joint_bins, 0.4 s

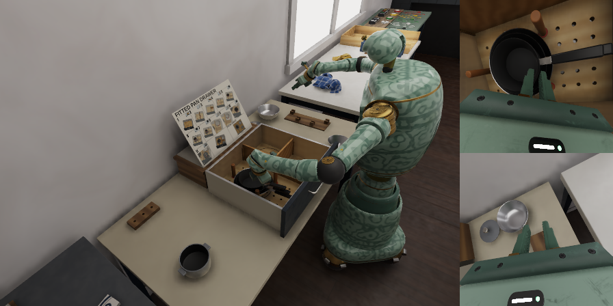R joints 58 65 -51 117 66 -95 -80, 561 -375 930, 62 -22 -75, -40 -91 -7, 26. L joints 81 72 -86 87 129 -77 82, 499 401 839, 9 -38 -92, -78 55 -31, 12. Torso joints 270. Base. Camera 158 1271 1768, 38 -68 -63, -90 -43 -8

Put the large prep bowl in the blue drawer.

137 97 124 94 153 96 176 59 136 109 131 101 155 74 96 65 128 128 128 128
